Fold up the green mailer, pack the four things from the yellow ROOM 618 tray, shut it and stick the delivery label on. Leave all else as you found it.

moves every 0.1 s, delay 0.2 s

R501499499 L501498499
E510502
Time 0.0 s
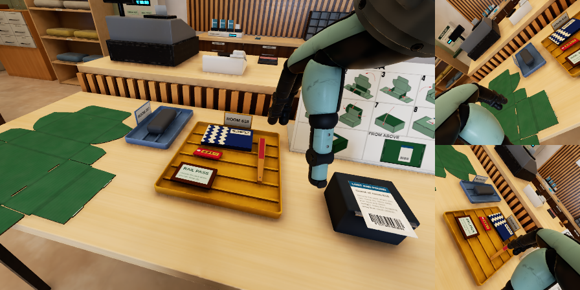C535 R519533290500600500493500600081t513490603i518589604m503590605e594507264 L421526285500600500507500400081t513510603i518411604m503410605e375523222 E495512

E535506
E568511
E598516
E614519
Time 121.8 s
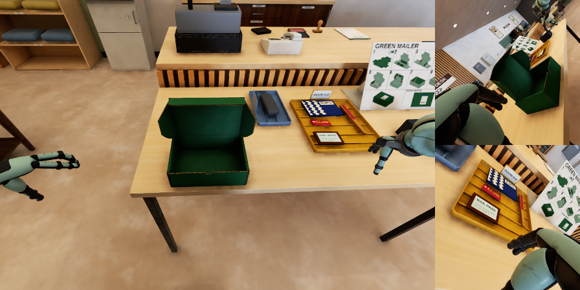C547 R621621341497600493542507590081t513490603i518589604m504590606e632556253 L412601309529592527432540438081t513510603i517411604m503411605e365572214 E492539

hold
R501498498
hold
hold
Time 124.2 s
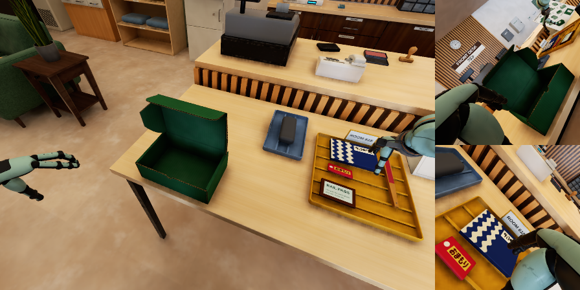C547 R621622341497600493542508590081t513490603i518589604m504590606e629555251 L412601309529592527432539438081t513510603i517411604m503411605e362572215 E492539

B501487511
hold
hold
hold
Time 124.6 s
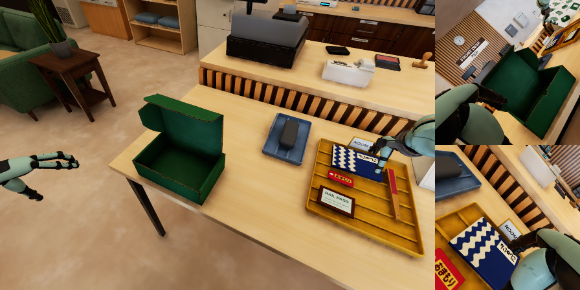C547 R620622341497600493542508590081t513490603i518589604m504590606e630555253 L411601309529592527432539438081t513510603i517411604m503411605e363572214 E492539

hold
hold
hold
hold
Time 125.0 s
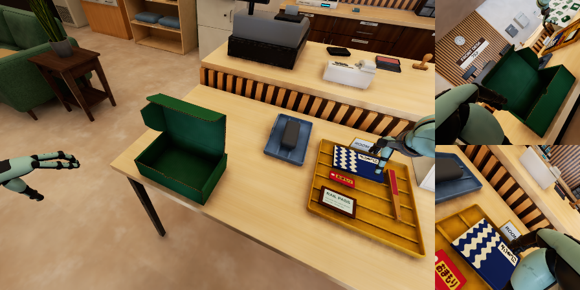C547 R621621341497600493542507590081t513490603i518589604m504590606e632555253 L412601309529592527432540438081t513510603i517411604m503411605e365572214 E492539

hold
hold
hold
E494501
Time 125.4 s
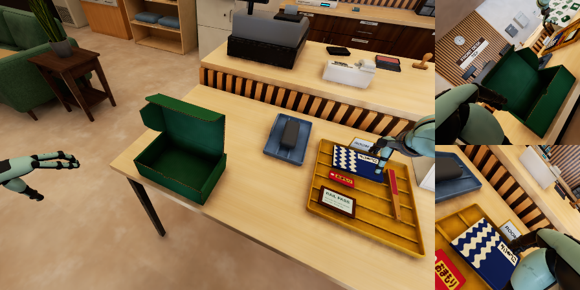C547 R621621341497600493542507590081t513490603i518589604m504590606e632555253 L412601309529592527432540438081t513510603i517411604m503411605e365572214 E492539

E473506
E442512
E413519
E398522
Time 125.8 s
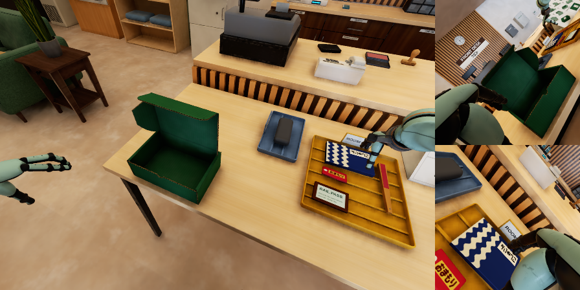C548 R614621348498600493536507593081t513490603i518589604m504590606e630555261 L407601304527592529436540434081t513510603i517411604m503411605e366572206 E488540

E404521
E429515
hold
hold
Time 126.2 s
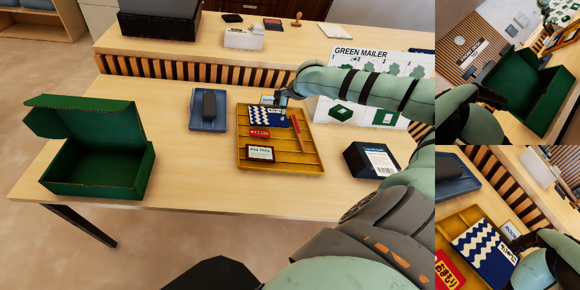C552 R557620385501600493496507600081t513490603i518589604m504590606e606554311 L385600262514592537468540414081t513510603i517411604m503411605e386571156 E465545

hold
hold
hold
hold
hold
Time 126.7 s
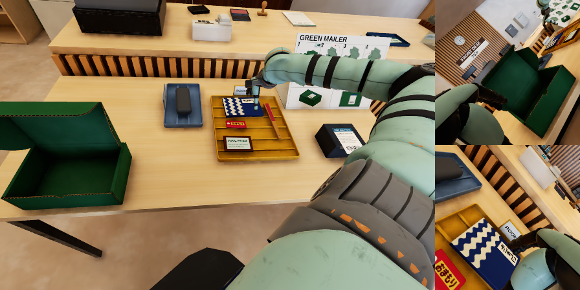C552 R542619390502600493487507599081t513490603i518589604m504590606e597553321 L382599251510592538476540411081t513510603i517411604m503411605e393570146 E459546

Rt500499500i500501500
Rt500494498i500507497m500504498
Rt498487493i500514492m500511493
Rt499483489i500518488m500517489
Rt500485488i500514489m500516488
Ri500511491m500511492
Ri500507493
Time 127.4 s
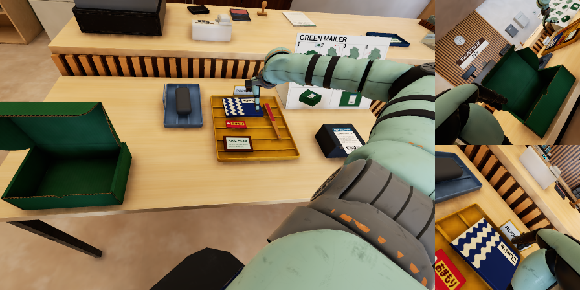C552 R542619390502600493487507599081t512475595i518603597m503603597e597553321 L382599251510592538476540411081t513510603i517411604m503411605e393570146 E459546

Ri500502497m500502498
hold
R500509499
R501529498
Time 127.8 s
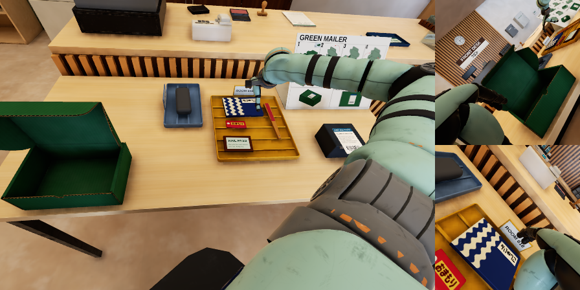C552 R542619390502600493487507599081t512469589i518610590m503611591e597553321 L382599251510592538476540411081t513510603i517411604m503411605e393570146 E459546

R501542497
R500546497500500501500
R500538498
R501523498
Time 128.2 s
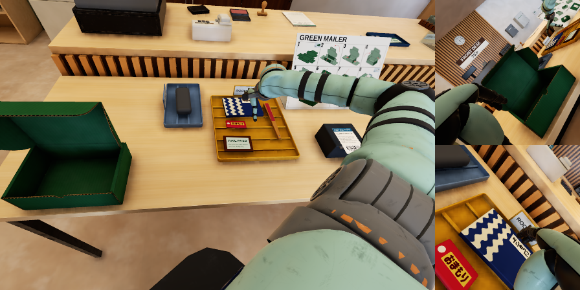C552 R542633389501600492487508599081t512469589i518610590m503611591e597562321 L382599251510592538476540411081t513510603i517411604m503411605e393570146 E459546

R501510497
R501503494
R501499491
R502499490
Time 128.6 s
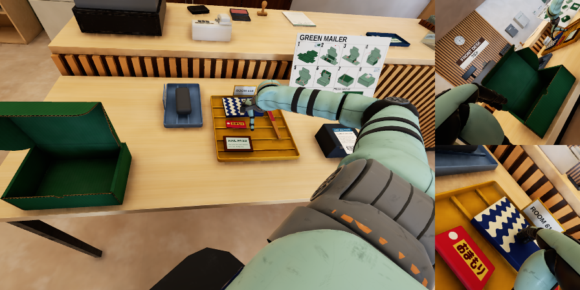C552 R542643388501600493487508599081t512469589i518610590m503612590e596572321 L382599251510592538476540411081t513510603i517411604m503411605e393570146 E459546

R501495494
R500489500m500499501
R499483509
R498481519
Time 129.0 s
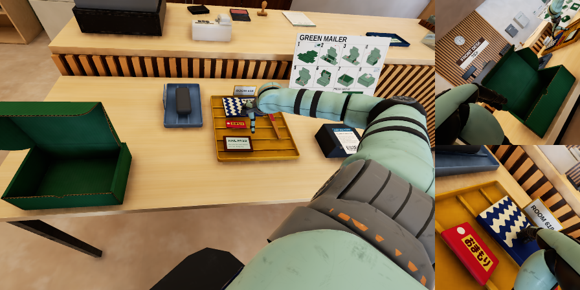C552 R542641386501600493487507599081t512469589i518610590m503611590e598569320 L382599251510592538476540411081t513510603i517411604m503411605e393570146 E459546

R498484518
R499492509
hold
hold
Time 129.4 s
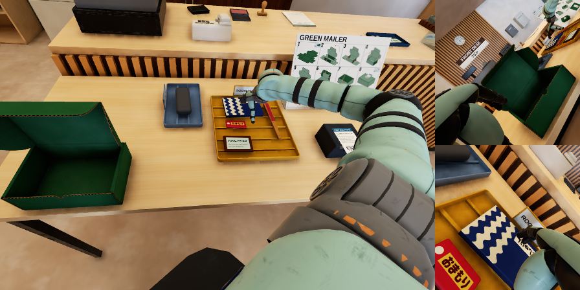C552 R541636392501600492487508599081t512469589i518610590m503611591e595568322 L382599251510592538476540411081t513510603i517411604m503411605e393570146 E459546

R501498498
R499499508501500500500
R496501525503500500500
R495505533505500501500
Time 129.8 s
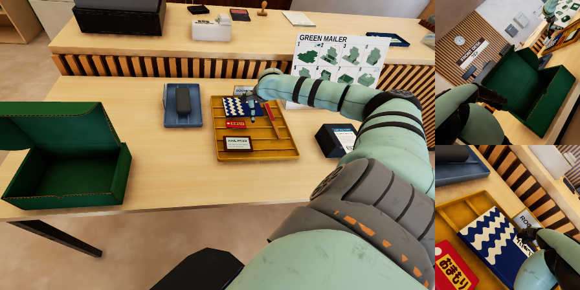C552 R541636393501600493487507599081t512469589i518610590m503611591e595568322 L382599251510592538476540411081t513510603i517411604m503411605e393570146 E459546

R496508531507500501500
R498509521507500500500
R499508508504500500500
R500508501
